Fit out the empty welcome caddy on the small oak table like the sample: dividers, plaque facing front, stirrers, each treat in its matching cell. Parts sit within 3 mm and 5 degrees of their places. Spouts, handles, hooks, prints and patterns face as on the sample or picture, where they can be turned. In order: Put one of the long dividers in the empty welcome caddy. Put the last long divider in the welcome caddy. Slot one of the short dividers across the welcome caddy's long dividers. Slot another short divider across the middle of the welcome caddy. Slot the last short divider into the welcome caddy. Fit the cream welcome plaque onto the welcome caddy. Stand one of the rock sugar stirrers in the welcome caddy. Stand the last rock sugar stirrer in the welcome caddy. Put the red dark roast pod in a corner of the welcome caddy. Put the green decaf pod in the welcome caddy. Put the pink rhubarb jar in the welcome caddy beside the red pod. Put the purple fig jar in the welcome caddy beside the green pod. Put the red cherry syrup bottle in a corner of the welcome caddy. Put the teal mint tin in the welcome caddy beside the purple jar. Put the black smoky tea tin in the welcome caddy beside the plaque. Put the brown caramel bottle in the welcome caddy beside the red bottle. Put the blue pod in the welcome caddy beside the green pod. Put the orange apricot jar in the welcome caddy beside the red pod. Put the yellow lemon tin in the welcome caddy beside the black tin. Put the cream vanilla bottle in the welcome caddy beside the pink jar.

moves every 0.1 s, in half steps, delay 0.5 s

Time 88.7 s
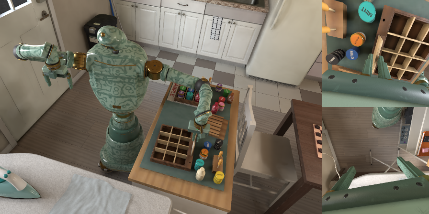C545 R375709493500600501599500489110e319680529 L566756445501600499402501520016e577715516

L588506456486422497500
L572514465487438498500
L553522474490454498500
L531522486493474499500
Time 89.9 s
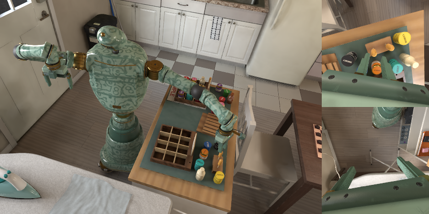C545 R375709493500600501599500489110e319680529 L599756429510599488430498429030e569716503

hold
hold
L501504501500500497500
L503508503
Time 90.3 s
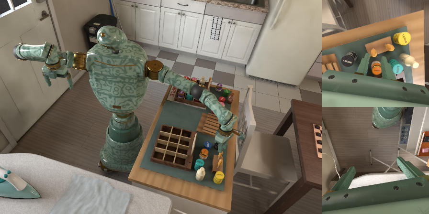C545 R375709493500600501599500489110e319680529 L599756429510599487429498429030e570716503

L504516501500500497500
L504524501500498497500
L503534500500498497500
L501536501500500497496
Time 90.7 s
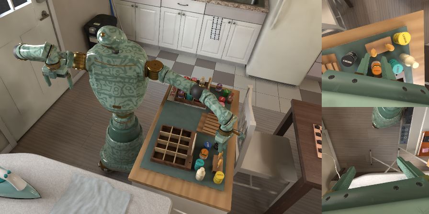C545 R375709493500600501599500489110e319680529 L599757429511599487429499429030e570716503

L501536501
L501534501500500500496
L500528500
L497518500
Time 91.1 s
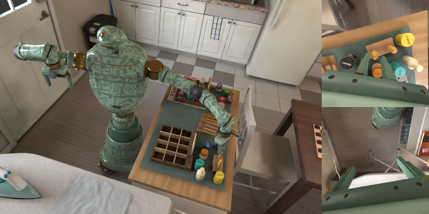C545 R375709493500600501599500489110e319680529 L600762429513598488430500429030e570718504

L499508501
hold
hold
L500498500500500500496
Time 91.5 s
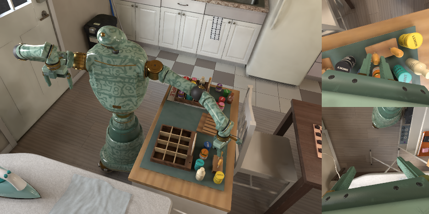C545 R375709493500600501599500489110e319680529 L600769429513598488430501429022e570721505

hold
L500498500500500500496
hold
hold
